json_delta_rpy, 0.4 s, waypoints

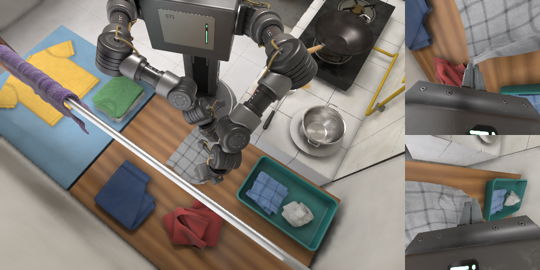R 502 243 888, 6 58 -81, 7 81 58, 2. L 663 185 889, 17 -26 -95, -51 80 -31, 2. Base. Camera 841 224 1751, -37 -9 -93, -22 98 -1

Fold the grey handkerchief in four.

{"right": {"position": {"x": -8.3, "y": -27.4, "z": -3.7}, "rotation": {"roll": 0.0, "pitch": 0.5, "yaw": 0.5}, "grip": 0.00}, "left": {"position": {"x": -9.2, "y": -27.3, "z": -3.0}, "rotation": {"roll": -0.1, "pitch": 0.0, "yaw": -0.5}, "grip": 0.00}, "base": {"forward": -0.2, "left": 0.0, "turn_left": 0.0}}
